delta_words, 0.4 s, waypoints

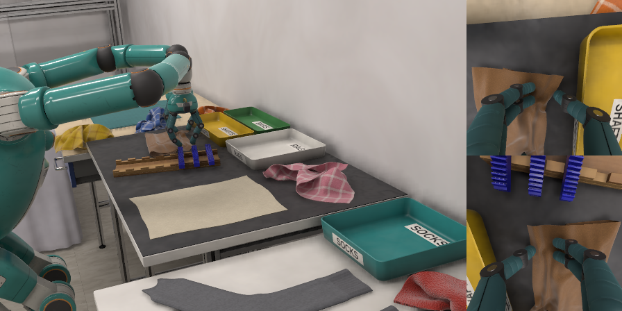R -185 473 1694, -3 100 -2, -95 -3 -30, 26, tips 0 -22 146, 12 21 147, -12 21 147. L -212 473 1864, -5 100 -1, 97 5 25, 28, tips 0 24 145, 12 -22 147, -12 -22 146. Base. Camera 498, -2 30 95, 100 8 0

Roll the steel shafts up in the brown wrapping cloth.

R down 8 open 1t500500500i500500500m500500500 L down 10 tipaway 0 open 1t500500500i500500500m500500500
